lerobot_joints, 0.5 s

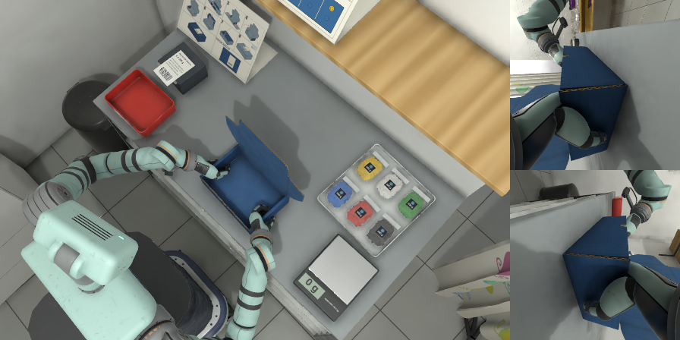R joints 20 18 -13 121 58 -80 -42, 494 -108 25, 68 -2 -73, 12 99 8, 10, tips 9 26 103, 17 49 104, 4 49 105. L joints 25 32 -23 119 58 -67 -35, 498 105 24, 68 0 -73, -8 99 -8, 9, tips 7 -25 104, 18 -46 103, 3 -47 106. Torso joints 208. Base. Camera 257 -369 1511, 20 25 -95, 73 -68 -3
{"right_j1.pos": 19.9, "right_j2.pos": 18.2, "right_j3.pos": -13.2, "right_j4.pos": 120.5, "right_j5.pos": 58.2, "right_j6.pos": -79.6, "right_j7.pos": -42.3, "right_grip.pos": 12, "right_thumb_x.pos": 9.4, "right_thumb_y.pos": 26.4, "right_thumb_z.pos": 103.4, "right_index_x.pos": 17.5, "right_index_y.pos": 48.6, "right_index_z.pos": 103.6, "right_middle_x.pos": 3.6, "right_middle_y.pos": 48.8, "right_middle_z.pos": 104.9, "left_j1.pos": 25.2, "left_j2.pos": 32.5, "left_j3.pos": -23.4, "left_j4.pos": 119.4, "left_j5.pos": 58.0, "left_j6.pos": -67.4, "left_j7.pos": -34.7, "left_grip.pos": 11, "left_thumb_x.pos": 7.5, "left_thumb_y.pos": -25.4, "left_thumb_z.pos": 104.3, "left_index_x.pos": 17.6, "left_index_y.pos": -45.7, "left_index_z.pos": 103.2, "left_middle_x.pos": 3.4, "left_middle_y.pos": -47.3, "left_middle_z.pos": 105.5, "t1.pos": 207.5, "forward.pos": 0.0, "left.pos": 0.0, "turn_left.pos": 0.0}

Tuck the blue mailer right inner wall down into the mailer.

{"right_j1.pos": 21.6, "right_j2.pos": 19.2, "right_j3.pos": -11.6, "right_j4.pos": 123.9, "right_j5.pos": 60.6, "right_j6.pos": -81.0, "right_j7.pos": -42.4, "right_grip.pos": 62, "right_thumb_x.pos": 11.9, "right_thumb_y.pos": 4.7, "right_thumb_z.pos": 104.5, "right_index_x.pos": 17.5, "right_index_y.pos": 74.2, "right_index_z.pos": 105.8, "right_middle_x.pos": 3.6, "right_middle_y.pos": 71.0, "right_middle_z.pos": 105.9, "left_j1.pos": 26.6, "left_j2.pos": 34.2, "left_j3.pos": -21.9, "left_j4.pos": 122.4, "left_j5.pos": 59.8, "left_j6.pos": -67.1, "left_j7.pos": -35.1, "left_grip.pos": 58, "left_thumb_x.pos": 11.7, "left_thumb_y.pos": -6.9, "left_thumb_z.pos": 104.4, "left_index_x.pos": 17.6, "left_index_y.pos": -71.4, "left_index_z.pos": 105.2, "left_middle_x.pos": 3.3, "left_middle_y.pos": -70.8, "left_middle_z.pos": 105.5, "t1.pos": 208.6, "forward.pos": 0.2, "left.pos": 0.0, "turn_left.pos": 0.0}
